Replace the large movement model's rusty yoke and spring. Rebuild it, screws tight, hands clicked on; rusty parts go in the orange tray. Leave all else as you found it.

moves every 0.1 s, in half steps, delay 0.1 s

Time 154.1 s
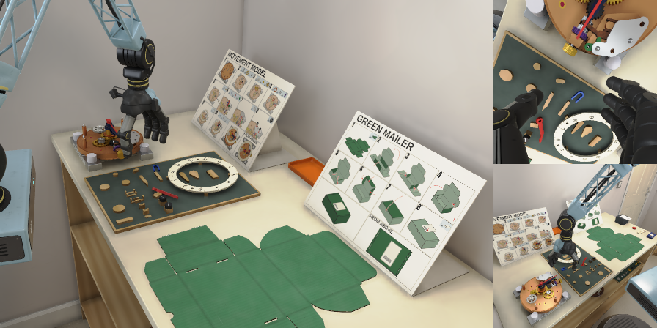C528 R425675609500600502542498591100t500436676i530559678m500559678r470560678e402521533

R467500581500460500500t500502500i500501500m500500499r500499500
R465500581500460500500i500502500m500501500r500501500
R467500575500462500500r500502500
R474500559500470500500i500501500e513526530
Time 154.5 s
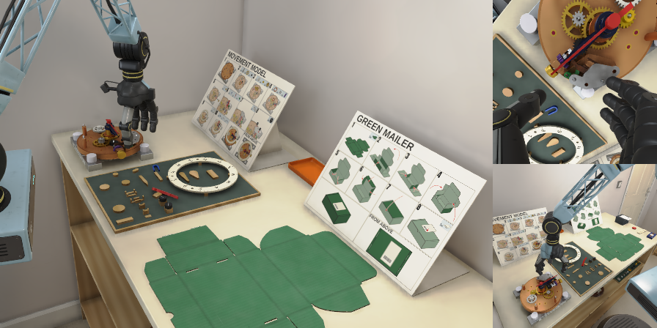C528 R418675625500600502516499599097t500439676i530559678m500559678r470559678e404527541

R482500542500480500500
R490500522500490500500
hold
hold
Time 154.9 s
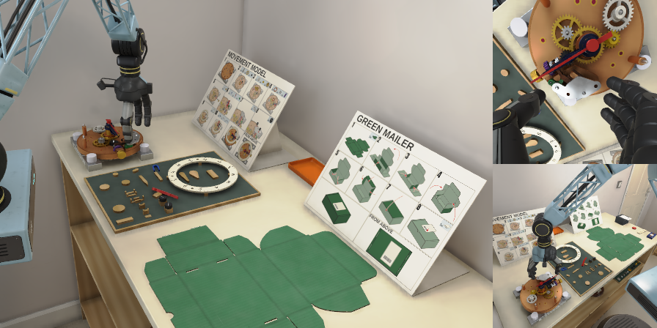C528 R415675631500600501506499600098t500439676i530559678m500560678r470559678e406529544

R501500498502500501500
hold
hold
R501512498
